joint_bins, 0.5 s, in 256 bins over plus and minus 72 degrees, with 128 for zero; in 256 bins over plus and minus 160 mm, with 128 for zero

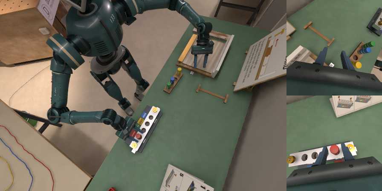R joints 31 53 -39 110 -141 62 31, 540 -262 926, 65 13 -75, 21 -98 1, 43. L joints 53 65 -57 92 -83 55 -35, 543 303 963, 41 -49 -77, -77 -63 -1, 44. Torso joints 436. Base. Camera 695 -250 1663, -37 23 -90, 73 68 -13

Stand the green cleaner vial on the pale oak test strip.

128 138 137 126 131 134 137 100 126 125 123 155 110 125 152 102 128 128 128 128
